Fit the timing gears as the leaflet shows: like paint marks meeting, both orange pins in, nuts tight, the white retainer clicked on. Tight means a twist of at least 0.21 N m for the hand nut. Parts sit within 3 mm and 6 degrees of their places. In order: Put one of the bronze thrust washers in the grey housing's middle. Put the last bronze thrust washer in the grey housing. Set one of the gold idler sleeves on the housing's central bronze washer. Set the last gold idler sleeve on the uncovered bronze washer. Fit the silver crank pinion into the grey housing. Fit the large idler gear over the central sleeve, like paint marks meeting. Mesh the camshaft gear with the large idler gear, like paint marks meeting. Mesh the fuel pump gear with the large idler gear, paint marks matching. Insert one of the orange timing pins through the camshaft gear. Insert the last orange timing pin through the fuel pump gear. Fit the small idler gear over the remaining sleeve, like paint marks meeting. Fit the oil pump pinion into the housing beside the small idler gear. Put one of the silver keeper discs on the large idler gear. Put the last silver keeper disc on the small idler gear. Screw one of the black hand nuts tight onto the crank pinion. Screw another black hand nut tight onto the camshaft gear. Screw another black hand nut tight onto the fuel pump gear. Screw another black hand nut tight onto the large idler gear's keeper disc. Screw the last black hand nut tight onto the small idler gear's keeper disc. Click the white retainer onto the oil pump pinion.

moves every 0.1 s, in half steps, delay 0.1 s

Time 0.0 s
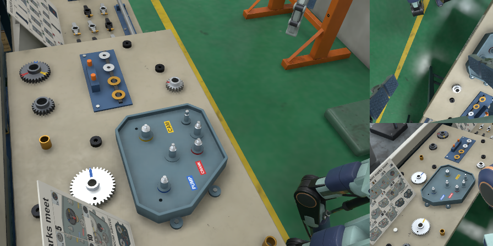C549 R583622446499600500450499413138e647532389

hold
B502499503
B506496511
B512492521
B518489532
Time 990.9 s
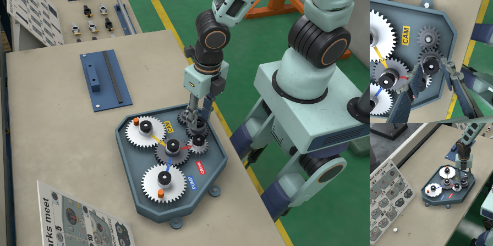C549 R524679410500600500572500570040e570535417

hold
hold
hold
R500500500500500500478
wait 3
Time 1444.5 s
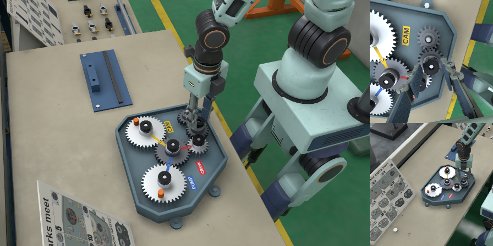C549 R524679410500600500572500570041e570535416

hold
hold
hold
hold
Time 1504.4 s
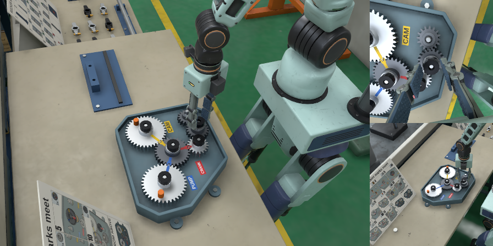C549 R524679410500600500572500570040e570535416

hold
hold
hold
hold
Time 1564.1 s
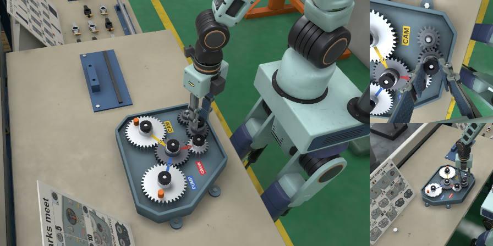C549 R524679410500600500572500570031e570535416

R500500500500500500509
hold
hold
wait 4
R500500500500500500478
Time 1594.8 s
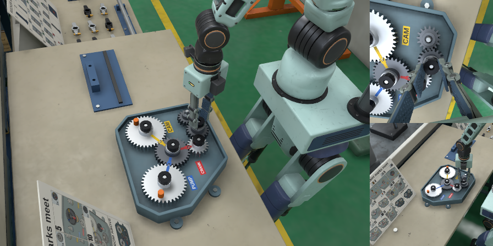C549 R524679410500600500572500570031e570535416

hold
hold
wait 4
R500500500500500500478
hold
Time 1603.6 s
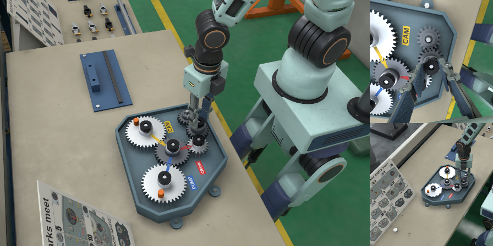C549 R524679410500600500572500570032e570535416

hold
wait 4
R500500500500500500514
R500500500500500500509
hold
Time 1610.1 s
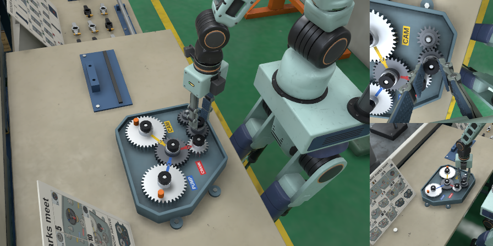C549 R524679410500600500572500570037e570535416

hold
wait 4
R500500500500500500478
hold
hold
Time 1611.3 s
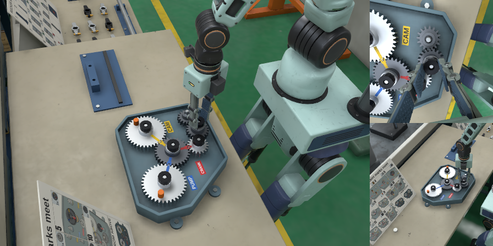C549 R524679410500600500572500570031e570535416

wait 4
R500500500500500500515
R500500500500500500509
hold
hold
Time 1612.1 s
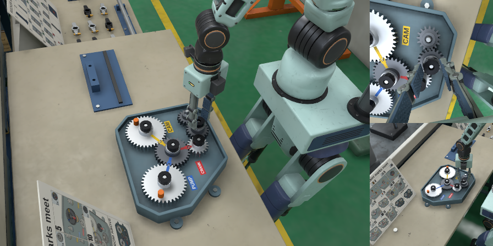C549 R524679410500600500572500570041e570535416

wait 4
R500500500500500500478
hold
hold
hold
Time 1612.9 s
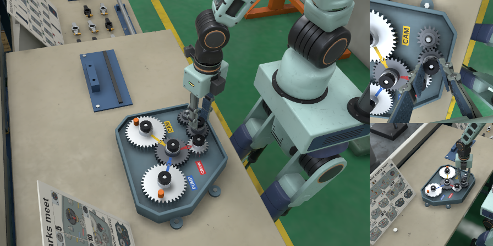C549 R524679410500600500572500570032e570535417

hold
hold
hold
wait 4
R500500500500500500515
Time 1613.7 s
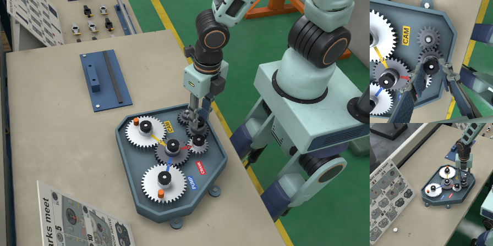C549 R524679410500600500572500570031e570535416

R500500500500500500509
hold
hold
hold
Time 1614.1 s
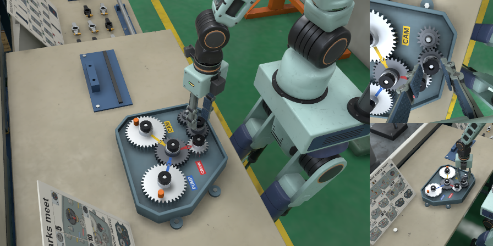C549 R524679410500600500572500570041e570535416

hold
hold
hold
R500500500500500500478
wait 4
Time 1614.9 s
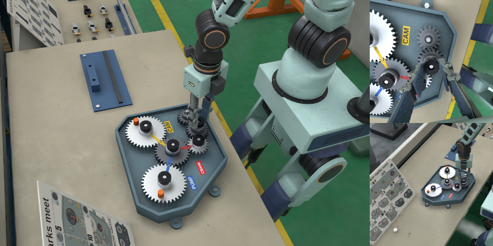C549 R524679410500600500572500570032e570535416

hold
hold
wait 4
R500500500500500500515
R500500500500500500509
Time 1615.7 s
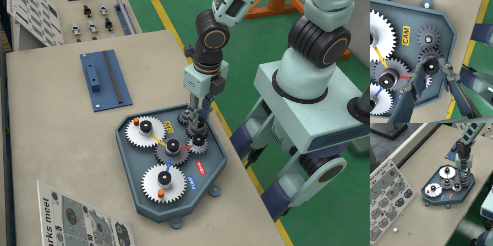C549 R524679410500600500572500570031e570535416

hold
hold
hold
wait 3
R500500500500500500478
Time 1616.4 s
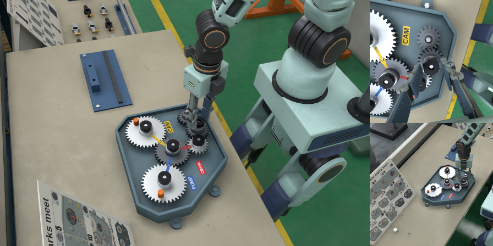C549 R524679410500600500572500570041e570535416

hold
hold
hold
hold
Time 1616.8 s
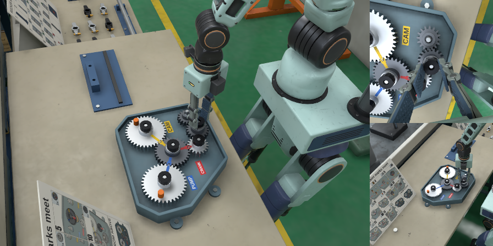C549 R524679410500600500572500570032e570535416

hold
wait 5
R500500500500500500515
R500500500500500500509
hold
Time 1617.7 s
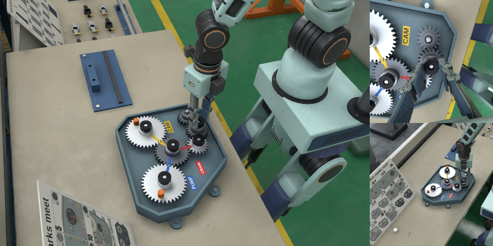C549 R524679410500600500572500570032e570535416

hold
hold
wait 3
R500500500500500500478
hold
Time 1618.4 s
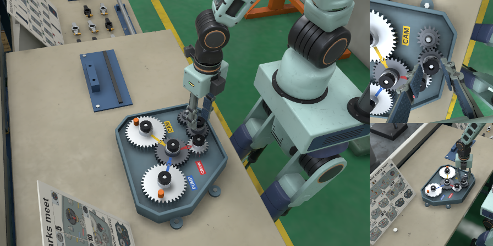C549 R524679410500600500572500570040e570535416

hold
hold
hold
hold
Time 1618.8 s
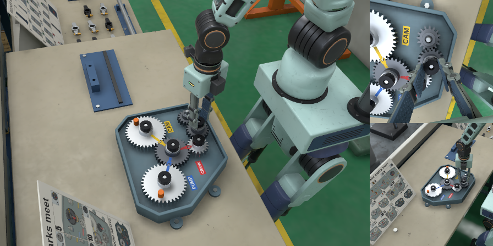C549 R524679410500600500572500570032e570535416

hold
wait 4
R500500500500500500514
R500500500500500500509
hold
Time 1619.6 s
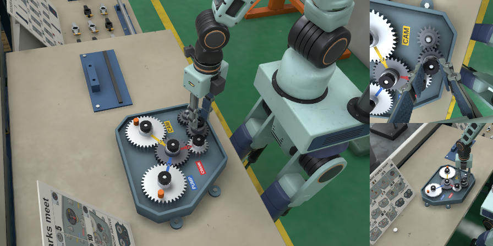C549 R524679410500600500572500570038e570535416

hold
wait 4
R500500500500500500478
hold
hold
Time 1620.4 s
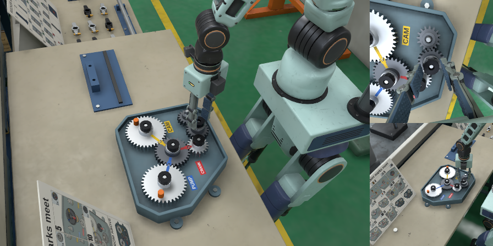C549 R524679410500600500572500570037e570535416

hold
hold
hold
hold
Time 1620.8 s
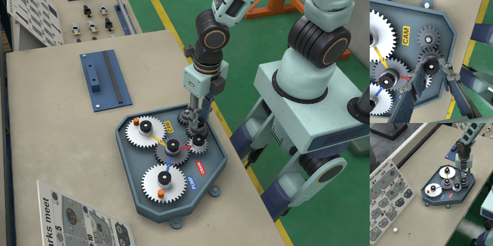C549 R524679410500600500572500570031e570535416

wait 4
R500500500500500500515
R500500500500500500509
hold
hold
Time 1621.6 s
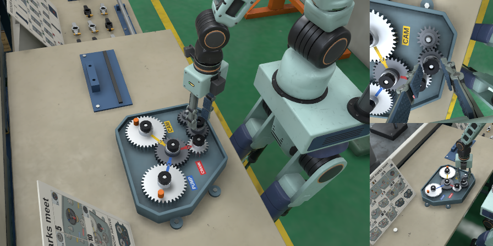C549 R524679410500600500572500570040e570535416

hold
hold
hold
hold
R500500500500500500478
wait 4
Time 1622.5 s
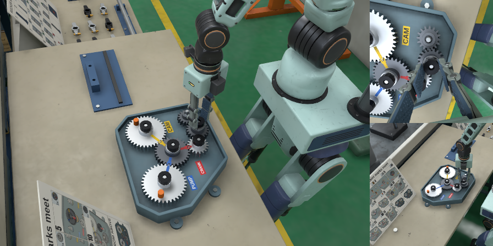C549 R524679410500600500572500570032e570535416

hold
hold
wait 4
R500500500500500500515
R500500500500500500509
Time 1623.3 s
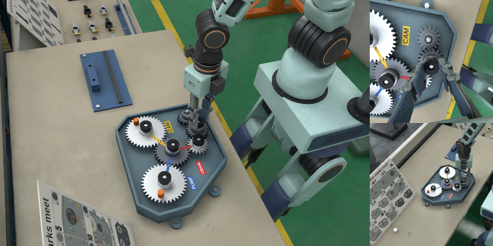C549 R524679410500600500572500570031e570535416

hold
hold
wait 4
R500500500500500500478
hold
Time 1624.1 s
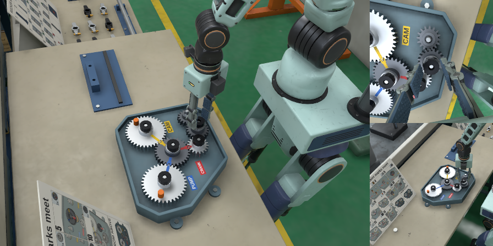C549 R524679410500600500572500570041e570535416

hold
hold
hold
hold
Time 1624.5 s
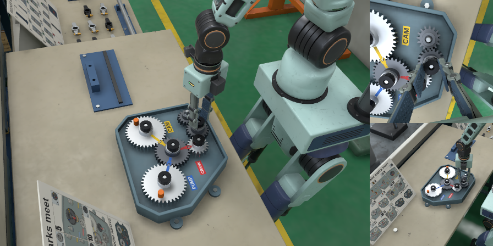C549 R524679410500600500572500570032e570535416

hold
hold
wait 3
R500500500500500500514
R500500500500500500509
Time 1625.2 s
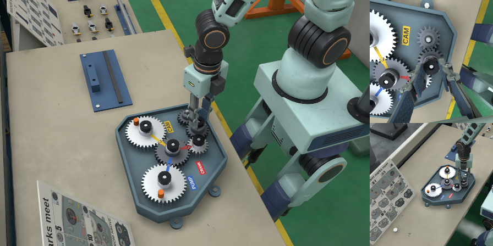C549 R524679410500600500572500570031e570535416

hold
hold
hold
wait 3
R500500500500500500478
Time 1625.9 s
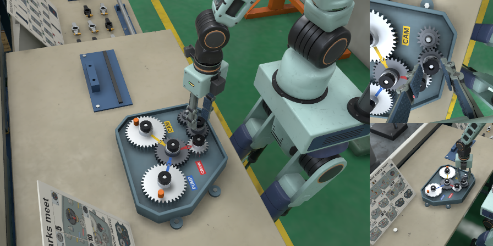C549 R524679410500600500572500570040e570535416

hold
hold
hold
hold
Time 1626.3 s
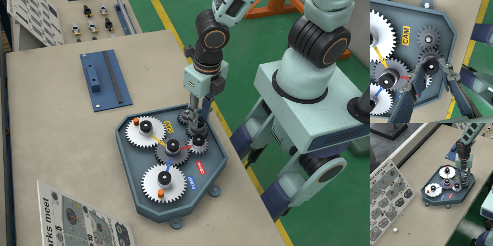C549 R524679410500600500572500570032e570535417

hold
hold
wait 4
R500500500500500500514
R500500500500500500509
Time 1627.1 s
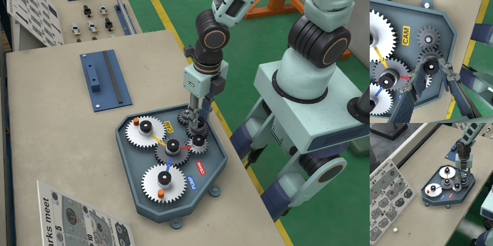C549 R524679410500600500572500570031e570535416

hold
hold
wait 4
R500500500500500500478
hold
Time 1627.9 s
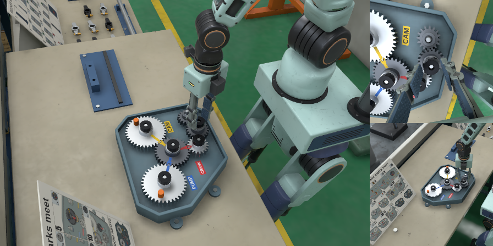C549 R524679410500600500572500570041e570535416

hold
hold
hold
hold
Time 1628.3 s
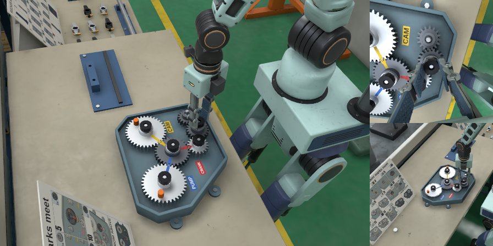C549 R524679410500600500572500570032e570535416

hold
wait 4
R500500500500500500515
R500500500500500500509
hold
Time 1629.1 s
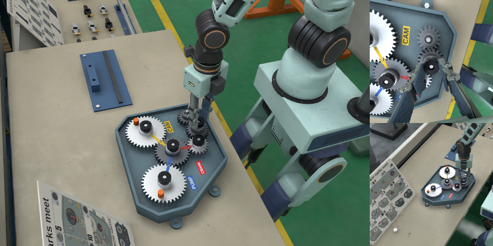C549 R524679410500600500572500570033e570535416

hold
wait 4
R500500500500500500478
hold
hold
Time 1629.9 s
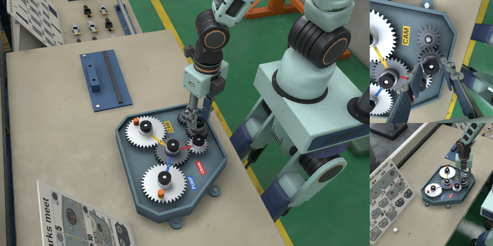C549 R524679410500600500572500570039e570535416

hold
hold
hold
hold
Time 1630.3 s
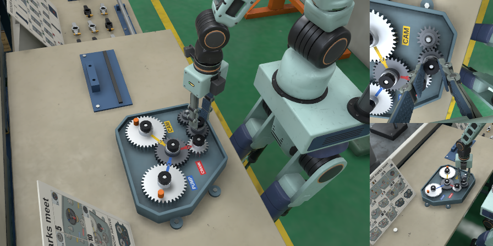C549 R524679410500600500572500570031e570535416

hold
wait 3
R500500500500500500515
R500500500500500500509
hold
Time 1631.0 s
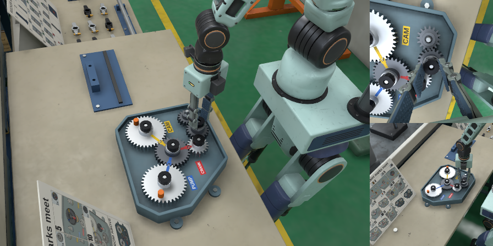C549 R524679410500600500572500570037e570535416

hold
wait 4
R500500500500500500478
hold
hold
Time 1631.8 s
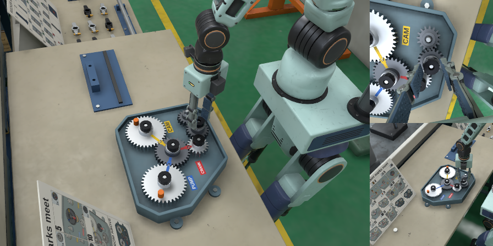C549 R524679410500600500572500570036e570535416

hold
hold
hold
hold
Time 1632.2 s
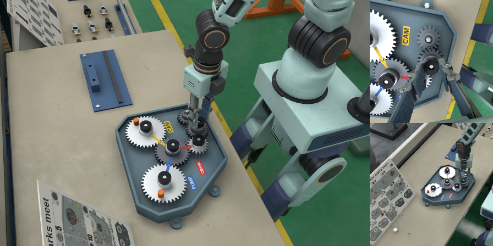C549 R524679410500600500572500570031e570535416

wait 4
R500500500500500500515
R500500500500500500509
hold
hold
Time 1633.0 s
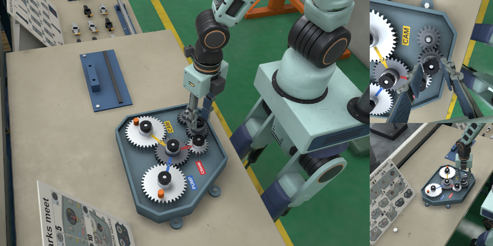C549 R524679410500600500572500570040e570535416

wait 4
R500500500500500500478
hold
hold
hold
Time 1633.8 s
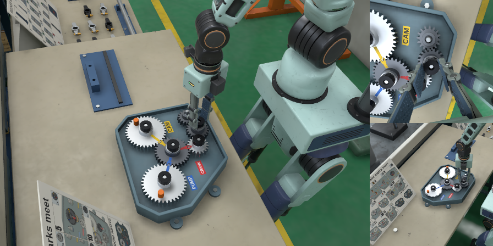C549 R524679410500600500572500570032e570535416

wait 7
R500500500500500500515
R500500500500500500509
hold
hold
hold
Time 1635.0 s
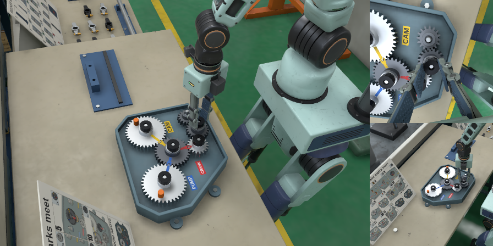C549 R524679410500600500572500570031e570535416

hold
hold
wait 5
R500500500500500500478
hold
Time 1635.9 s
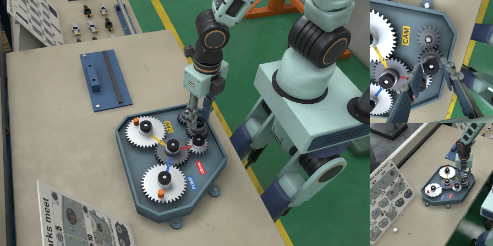C549 R524679410500600500572500570041e570535416

hold
hold
hold
hold
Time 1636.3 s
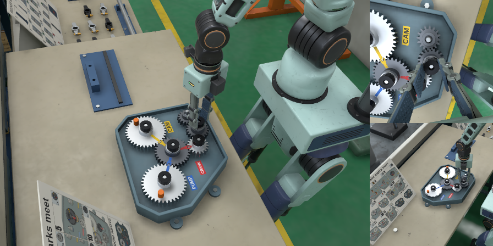C549 R524679410500600500572500570032e570535416

hold
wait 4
R500500500500500500515
R500500500500500500509
hold
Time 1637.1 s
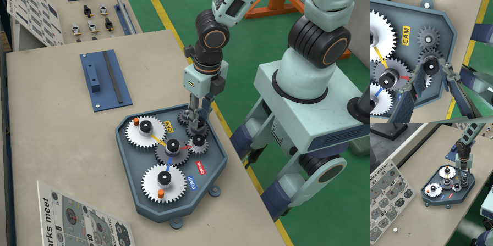C549 R524679410500600500572500570034e570535416

hold
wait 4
R500500500500500500478
hold
hold
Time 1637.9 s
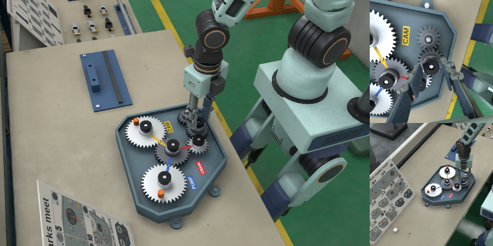C549 R524679410500600500572500570039e570535416

hold
hold
hold
hold
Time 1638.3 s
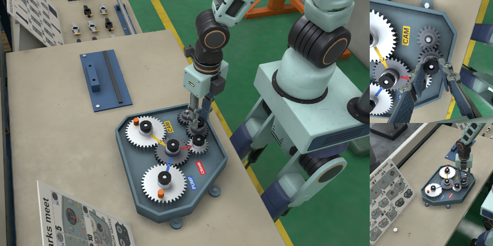C549 R524679410500600500572500570031e570535416

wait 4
R500500500500500500515
R500500500500500500509
hold
hold
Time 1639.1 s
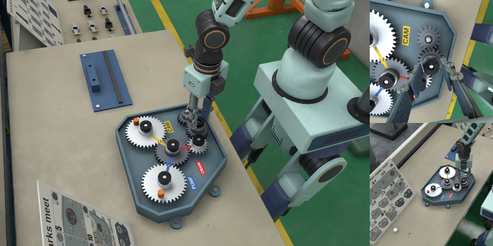C549 R524679410500600500572500570041e570535416

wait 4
R500500500500500500478
hold
hold
hold
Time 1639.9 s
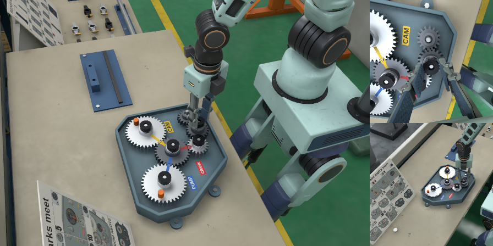C549 R524679410500600500572500570032e570535416

hold
hold
hold
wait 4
R500500500500500500515
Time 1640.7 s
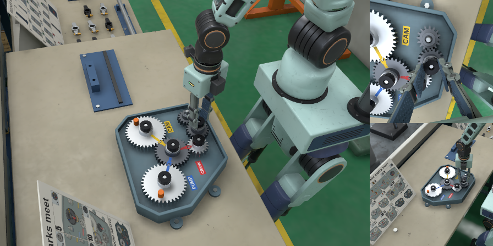C549 R524679410500600500572500570031e570535416

R500500500500500500509
hold
hold
hold
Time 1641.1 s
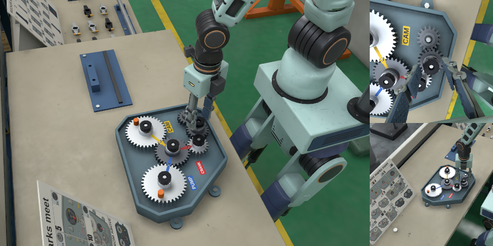C549 R524679410500600500572500570047e570535416

hold
hold
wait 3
R500500500500500500478
hold
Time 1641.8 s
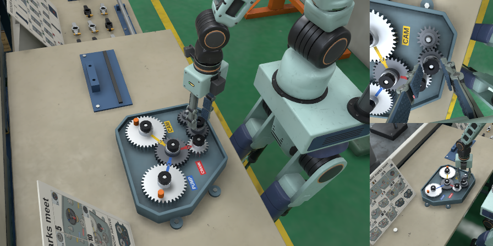C549 R524679410500600500572500570040e570535416

hold
hold
hold
hold
